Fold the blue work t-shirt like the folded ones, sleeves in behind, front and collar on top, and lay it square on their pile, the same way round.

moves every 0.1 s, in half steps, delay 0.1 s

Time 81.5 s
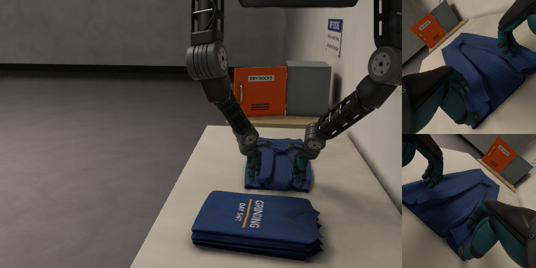C515 R591641606500600500499500600052t515513624i521580625m504581625r488581622e629528529 L550641612500600500467500405051t515486624i521420625m504420625r488419621e504526541

R501500501
hold
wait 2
R501506501 L499510501
R503514506e506506517 L499518504500502500500e511506511
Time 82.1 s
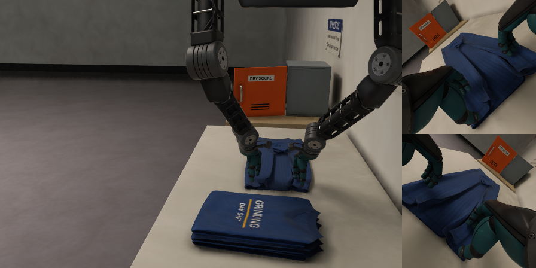C515 R591641606500600500499500600052t515513624i521580625m504581625r488581622e629528529 L550641612500600500467500405051t515486624i521420625m504420625r488419621e504526541

R504518507e510508524 L499522504e511506514
R506518506e511508523 L497520503e510506513
Re506504514 L500512500e510504507
Le504502501
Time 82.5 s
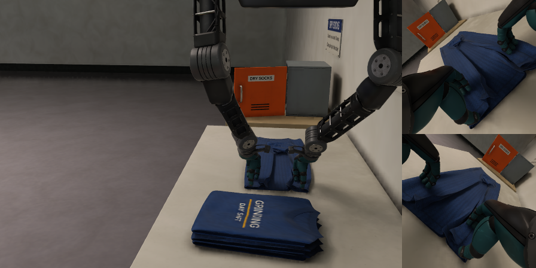C515 R592644607500600500499500600052t515513624i521580625m504581625r488581622e630530533 L549645613500600500467500406051t515486624i521420625m504420625r488419621e507527543

R500500500 Le500500500
Ri500501500 Le500500500
Le500500500
Le500500500
Le500500500
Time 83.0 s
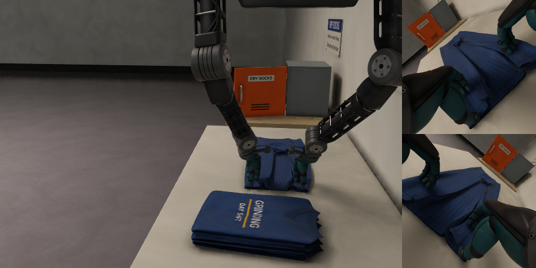C515 R592644607500600500499500600053t515513624i521580625m504581625r488581622e631530533 L550645613500600500467500406051t515486624i521420625m504420625r488419621e507527544

hold
R500502500 L500502500
R500506500 L500506500
R500506500 L500508500
R500506500 L500506500
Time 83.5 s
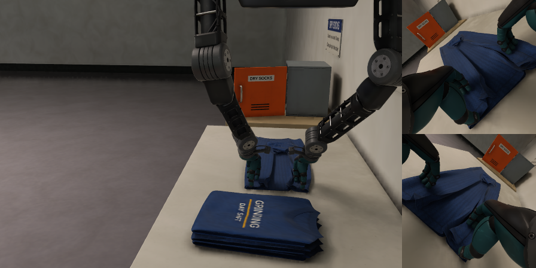C515 R592645607500600500499500600053t515513624i521581625m504581625r488581622e631530533 L550645613500600500467500406051t515486624i521420625m504420625r488419621e508527544

R500506500 L500506500
R500506500 L500506500
R500506500 L500506500
R500506500 L500506500t501501500
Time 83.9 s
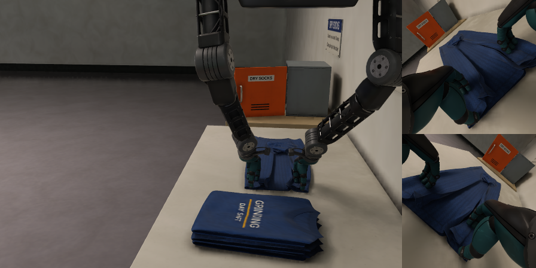C515 R592646607500600500499500600053t515513624i521581625m504580625r488581622e630530534 L550647613500600500467500406051t514486624i521420625m504420625r488419621e510527544

hold
Lm501499500
Rt501501500 L499502499
hold
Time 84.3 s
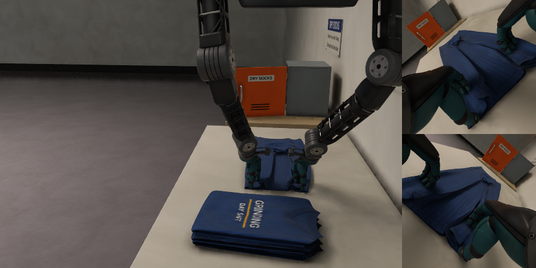C515 R592646607500600501499499600052t515513624i521580625m504580625r488581622e630530535 L550647613500600500467500406052t514487624i521420625m504420625r488419621e511527544

R499506499 Lt502500501i500499501m500498501
hold
Ri500501501m501501501
Lt502500500i500499500
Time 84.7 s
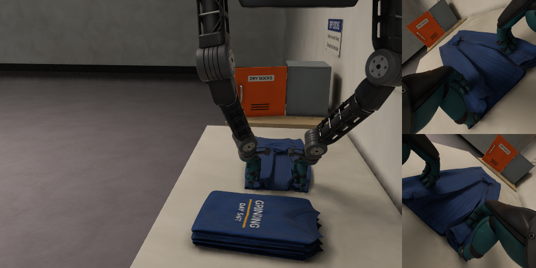C515 R592646607500600501499499600052t515513624i521580625m504580625r488581622e630530535 L550647613500600500467500406052t514487625i521420626m504420625r488419621e510527544

Rt500501500i500500501r500496500 Li500501500m500499500r500504500
R501506499t500508500i500496500m500498500r500494500 L499504501t501493499i500505499m500502499r500506500
R501504501t501515498i500492499m500496499r500494500 L500502503t502485498i500509499m500505499r500506500
Rt502524495i500486497m500493498r500496500 L500502503t502475495i500514498m500507499
R500506500t502524494i500484497m500491499r500496500 L500502503t503472493i499516497m500509499r500504500
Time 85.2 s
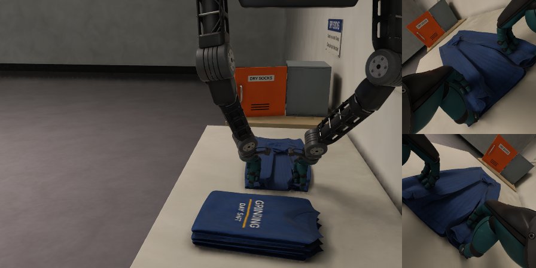C515 R592646608500600501499499600042t515520624i521577626m504578625r488576622e630530535 L550647613500600500467500406044t515482624i521424625m504422624r488424622e510527545

R500506500t501514497m500493500r500494500 L500502503t501482495i499513497m500508499r500506500
R500504503t500503500i500494499m500495500r500493500 L501504504t500496500i500507499m500506500r500508500
R500504503t499496503i500498501m500497501r500493500 Lt499505503i500502501m500504501r500508500
Rt499495502i500499501m500499501 L501504501t499507503i500500501m500502501
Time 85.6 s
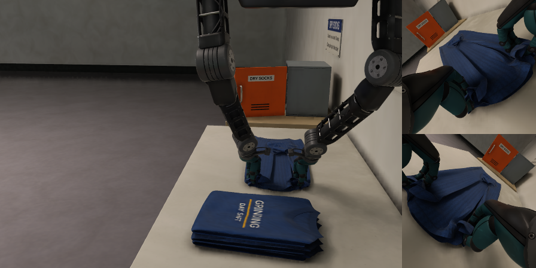C515 R592646609500600501499499600011t517540620i521564623m504568624r488569622e630531536 L550647614500600500467500406009t517458619i520438623m504432624r488431621e511528545

R501506501t499493502i500502501m500501501r500499500 L499504501t499508503i500497501m500500501r500501500
R501506501t499492502i500504501r500502500 L500504503500500500500t499509503i501495501m500499501r500498500
R500506503t499491502i500506501m500502501r500504500 L500504503t499510502i501493501m500497501r500496500
R500506503t499496502i500505502m500503502r500499500 L501506501t499506502i500496502m500499502r500498500
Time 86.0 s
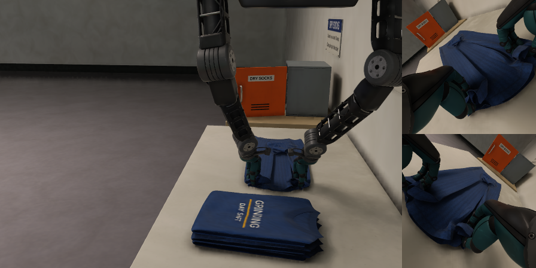C515 R592646609500600501499499600017t516532623i521562624m504566624r488566622e629531536 L550647615500600500467500406016t516467623i521438624m504434624r488435621e511528546

R501506504t500499501r500496500 L500506503t500504501i500496501
R503504503t501507499i500501501m500501501 L500504503t500500501i500499501m500502501r500502500
R503504503t501516496i500496499m500498500r500497500 L500504503t501490498i500501500m500501500r500506500
R501506504t502523492i500491498m500495499r500498500 L500504503t502480494i500507498m500503499
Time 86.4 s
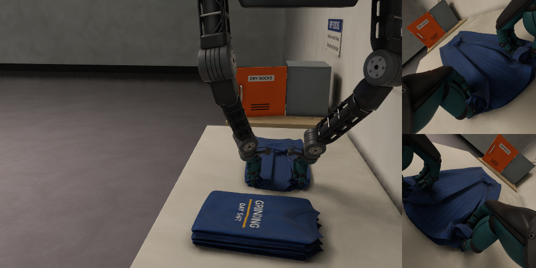C515 R592646610500600501499499600020t515529624i520562624m504565624r488564622e629531537 L551647615500600500467500406022t515472624i521436624m504436625r488434621e512528546

Rt502524490i500489496m500494498r500498500 L500504503t503472489i500513496m500506498
R501504501i500489497m500494499r500498500 L500504503t502478491m500506498r500502500
R501504501t502519491r500498500 L500504503i499511496r500502500
R501504504t502520491i499489496m500496499r500498500 L501504504t502482492i499511496m500506498r500502500
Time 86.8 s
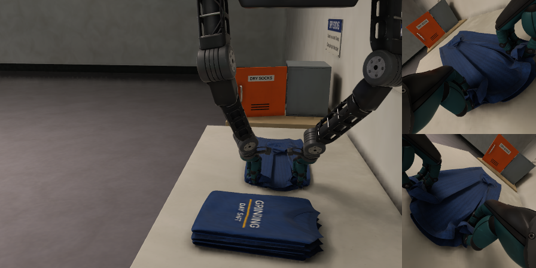C515 R591646611500600501499499600005t516540622i521559623m504561623r488562622e629531537 L551647616500600500467500406005t516459621i521440624m504438624r488439621e511528547

R501506504t502521491i499488496m500495499r500497500 Lt502481491i499512496r500502500
R501506504 L501504504m501506498r500502500
R503504503i500488496 Lr500502500
R504504504t503523490i500487496m500495498r500498500 L499504504t502480491m500507498
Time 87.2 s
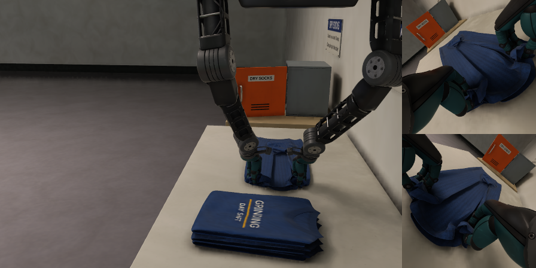C515 R591646612500600500499500600004t516540622i520558624m504559624r487559622e629531538 L551647617500600500467500406004t516459621i521441624m504439624r488440622e511528548

Li500513495
Rr500497499
Rt502524489i499486495m501494498 L499504501r500502500
Lm501506498
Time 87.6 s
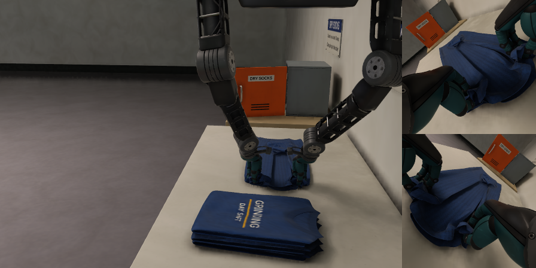C515 R591646612500600500499500600004t516539623i520558624m504559624r487558622e629531538 L552647618500600500467500406004t517459621i522441624m504440624r487442622e511529548

hold
R503504500r500498500
Rm500494498
hold
Rt503525489
hold
Rr500498499
Ri500485494m500493497
Rt503525488
hold
Rr501498500
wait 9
R504494501499502499500 L497494503
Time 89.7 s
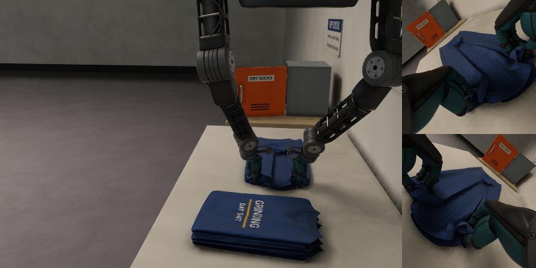C515 R591646612500600500499500600004t516540623i520558624m504558624r488556622e629531538 L552647618500600500467500406004t517459622i522441624m504440624r487442622e511529548

R503482503e517498494 L497482503499498501500
R503472506497504500500e530498493 L499470504497498503500t501479491
R503464508497504500500e531496492 L503464503496498501500m500507498
R503462508494504500500 L501460507496498501500i498514495
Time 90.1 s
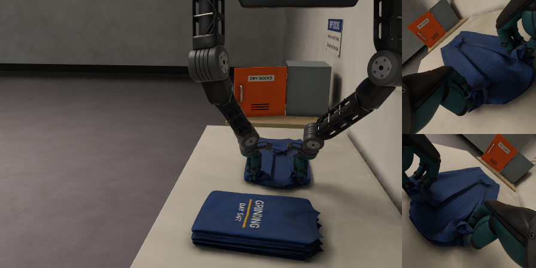C515 R592642613500600499501501600003t516540623i521558625m504558624r488556622e632531537 L551643618499600499468499405004t517458622i522440624m504440624r487443622e506529548

R503460508 L500458508497496500500t502479490i498515495m500507497r500502500
R504460510497502500500 L501458513497496500500m501507497
R507460510496502499500 L501460513494498500500t502478490m501508497e455498511
R504462513494504500500 L500460514496498501500i500516494e450500521
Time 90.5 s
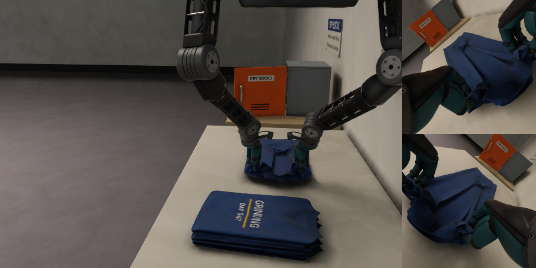C515 R593634614500600496502504600003t516540623i521558625m504558624r488556622e637530534 L551635620499600497470496405003t516458622i520440625m504441625r487444622e498528547

R507466516 L499462516496498501500e460500517
R507470513497502500500 L501466513497498500500r500502499e477498508
R507476510497502500500e501498493 L500474511497498500500t502477489i499517494e486498506
R503484508 L497484508
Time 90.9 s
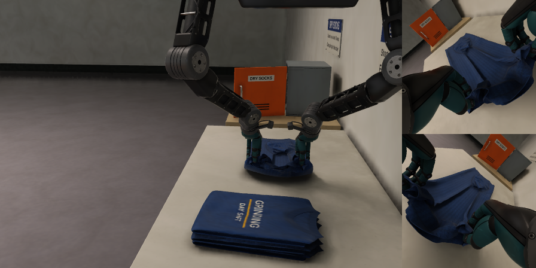C515 R594627617500600493504507600003t516540623i521558625m504558624r488556622e640529534 L551627623498600494471494404003t517458622i521440625m505441625r487444622e490528550

L499494504m500508497
R503500500
Li499517493m500508496r500502500
hold
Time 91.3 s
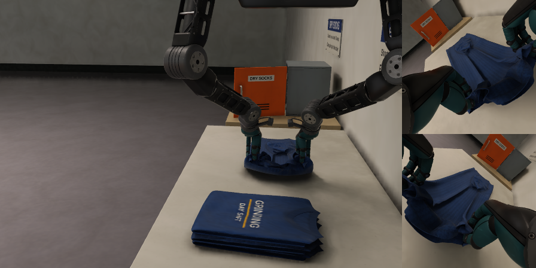C515 R595626618500600493505507600003t516540623i521558625m504558624r488556622e640529533 L551626623498600493472493404003t517459623i521441625m504441625r487445622e489527550

Lm500508496
R499502499
Lt502476489
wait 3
Lm501508497
R499500499 L499500499 B500500499
R497500500500498500500 L497500497500498500500 B501500497
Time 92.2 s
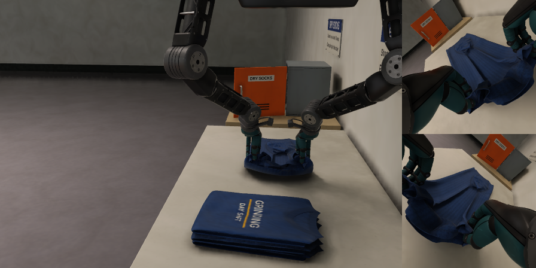C515 R594626617500600493505507600003t516540623i521558625m504558624r488556622e640529533 L551626624498600493472493404003t517459623i522441625m504442625r487446622e489527550

R494500500 L493500496500496500500t502475488m500509496 B501500494
R493500501500496500500 L493500496500496500500 B502500492
R490500499500496500500 L490500493500496500500 B502500490
R487500499500494500500 L487500490500496500500i498518493 B503500488
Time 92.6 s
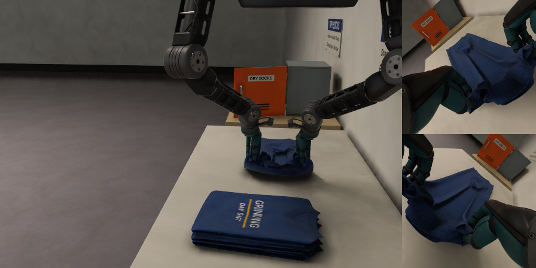C515 R594626617500600493505507600003t516540623i521558625m504558624r488556622e640529532 L551626623498600493472493404003t517459623i522441625m504442625r487446622e489527550

R487500499500494500500 L486500489500494500500 B503500485
R484500499500494500500 L483500489500492500500 B504500483
R484500499500494500500 L483500489500492500500t502475488 B504501482
R483500500500492500500 L479500487499492501500 B505501480
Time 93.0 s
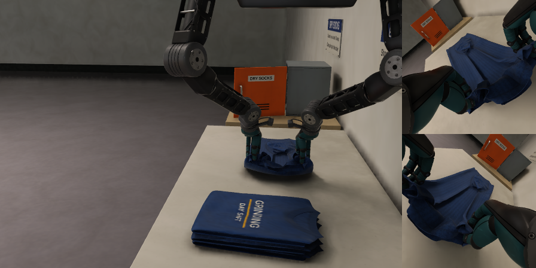C515 R594626617500600493504507600003t516540623i521558625m504558624r488556622e638530531 L551626623498600493472493404002t516459623i520441625m503442625r487446622e489526552

R480500500500490500500 L477500486499492501500 B505500479
R482500499500490500500 L482500484500490500500 B505500477
R480500497500492500500 L479500484500490500500r500501500 B505500476
R476500499500492500500 L475502483500490500500 B505501476
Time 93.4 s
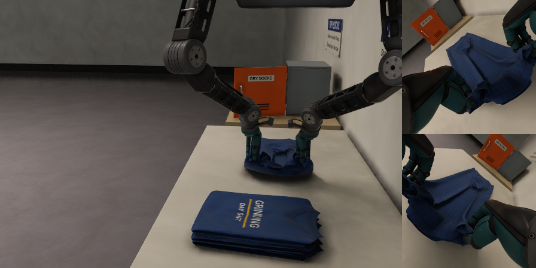C515 R595626618500600493504507600003t516540623i521558625m504558624r488556622e637530530 L551626624498600493472493404002t516459623i520441626m503442625r487446622e488524554

R479500499500490500500 L479500484500490500500 B505501475
R476500499500488500500 L476500482500490500500 B505501475
R482500496500490500500 L479500482500490500500 B506501474
R482500499500490500500 L477500483500490500500 B506501475
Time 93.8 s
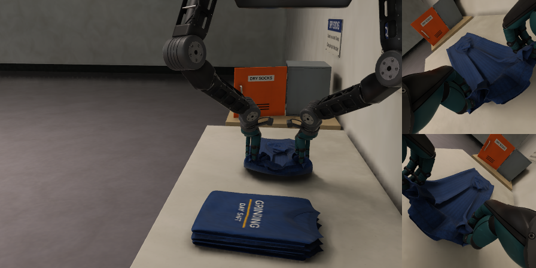C515 R594626617500600493504507600003t516540623i521558625m504558624r488556622e634530529 L551626623498600493472493404002t516459623i520441626m503442625r487446622e488522557

R479500499500490500500 L477500486500490500500e497488480 B506501475
R482500499500490500500 L477500483500490500500e497488480 B505501476
R479500499499490501500 L477500483501490501500e500488480 B505501476
R482500499500490500500 L480500483500490500500e504488479 B504501478
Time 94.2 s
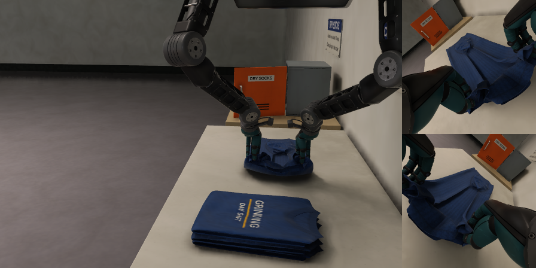C515 R594626617500600493504507600003t516540623i521558625m504558624r488556622e632531527 L551626624498600493472493404002t516459623i520441626m503442625r487446622e488519561

R484500499500492500500 L483500486500492500500 B504501479
R484500499500492500500 L482500487500492500500 B504501480
R486500500500494500500 L486500489500492500500 B504501481
R489500500500494500500 L487500490500494500500 B503501484
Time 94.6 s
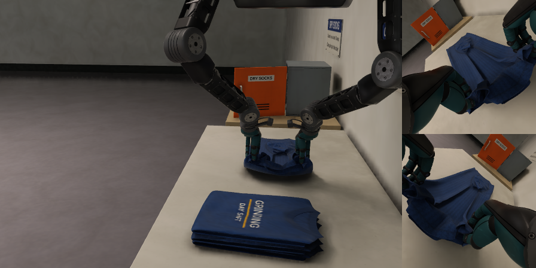C515 R594626617500600493504507600003t516540623i521558625m504558624r488556622e631531526 L551626623498600493472493404002t516459623i520441626m503442625r487446622e488517563

R487500499500494500500 L487500490500494500500 B503501486
R492500497 L490500493 B502501488
R493500499500496500500 L494500494500496500500 B502501489
R493500499 L492500494 B502500492
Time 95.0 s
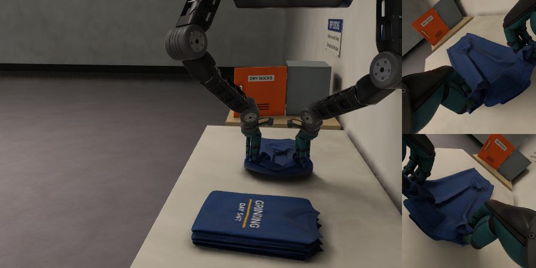C515 R594626617500600493505507600003t516540623i521558625m504558624r488556622e629531526 L551626624498600493472493404002t516459623i520441626m503442625r487446622e489515565

R497500500 L494500494500498500500 B501500495
R500500500500498500500 L499500499500498500500 B501501497
hold
R500500500
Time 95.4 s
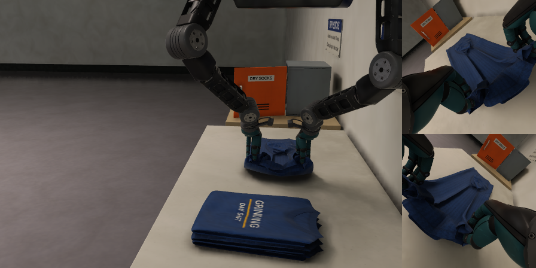C515 R594626617500600493505507600003t516540623i521558625m504558624r488556622e628531525 L551626623498600493472493404002t516459623i520441626m503442625r487446622e489514565

hold
hold
hold
hold
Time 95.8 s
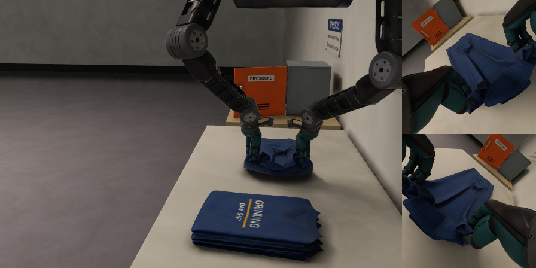C515 R594626618500600493504507600003t516540623i521558625m504558624r488556622e629531525 L551626624498600493472493404002t516459623i520441626m503442625r487446622e489514566

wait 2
R501498501 L500498500
R504490504499502501500 L499490507499498501500
R508482509497504500500 L497482511497496500500e476500518
R511472514494504500500 L497472517494496500500e462500532
R511466517494504500500 L496468518494496500500e456500541
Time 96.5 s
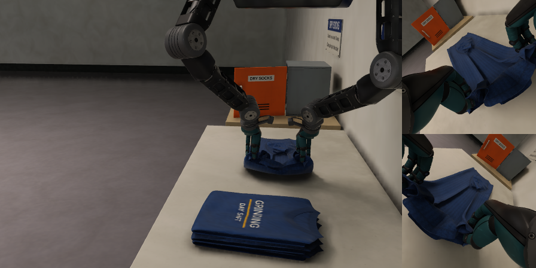C515 R595624618500600492505508600003t516540623i521558625m504558624r488556622e629531525 L551624625498600492473492404002t516459623i520441626m503442625r487446622e487514567

R514464517494506500500 L499466521493494501500e459500541
R516466516494506500500 L497466520494494503500e469500531
R514470514496506501500 L497470517496496501500
R511476511496504501500 L497476514496496501500
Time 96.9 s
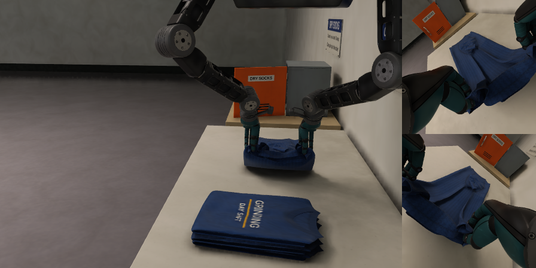C515 R597617621499599488509512599003t516540623i521558625m504558624r488556622e631531526 L550617629497599488477488403003t516459623i520441625m503442625r487446622e480514574

R506486506 L497486508
hold
hold
hold
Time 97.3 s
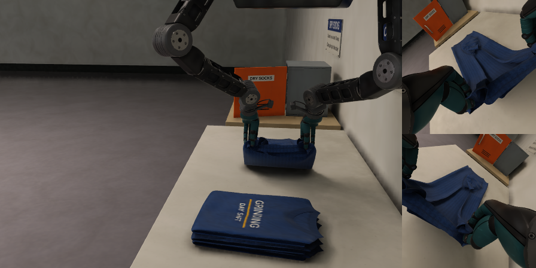C515 R599614623498599486511514598003t516540623i521558625m504558624r488556622e632531527 L550614631497599486479486403003t516459623i520441625m503442625r487446622e478514576

hold
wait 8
B504501500
B512504500
B521509500
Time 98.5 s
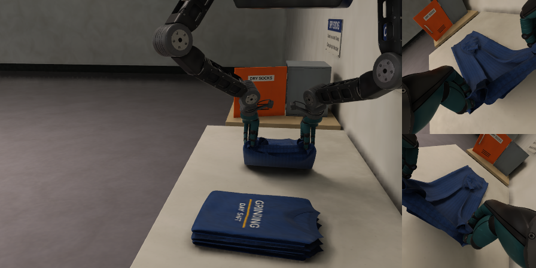C515 R599614623498599486511514598003t516540623i521558625m504558624r488556622e632531527 L550614631497599486479486403003t516459623i520441625m503442625r487446622e478514576

B531513500
B540515500
B548518500
B554521500
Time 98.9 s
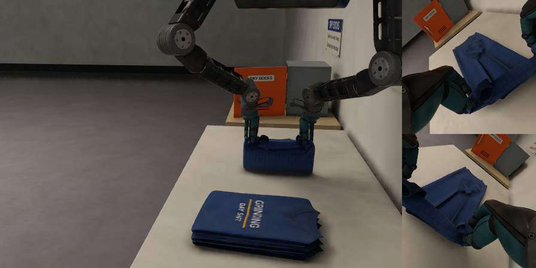C515 R602614638498599486511514598003t516540623i521558625m504558624r488556622e634531539 L552614645497599486479486403003t516459623i520441625m503442625r487446622e480514588

B559523500
B563524500
B567526500
B569527500
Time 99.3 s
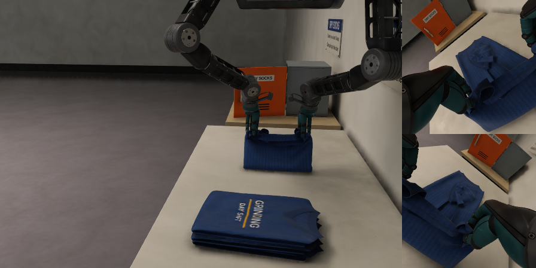C515 R606614664498599486511514598003t516540623i521558625m504558624r488556622e638531564 L556614671497599486479486403003t516459623i520441625m503442625r487446622e484514613

B569527500
B567526500
B565525500
B561523500
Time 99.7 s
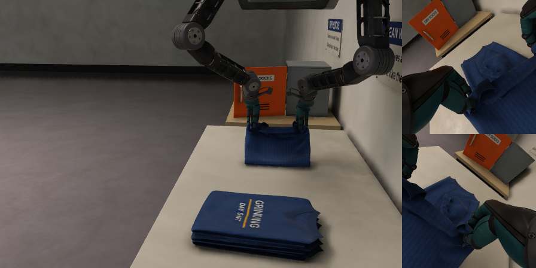C515 R610614693498599486511514598003t516540623i521558625m504558624r488556622e642531594 L561614701497599486479486403003t516459623i520441625m503442625r487446622e489514643

B556521500
B549519500
B542517500
B535514500
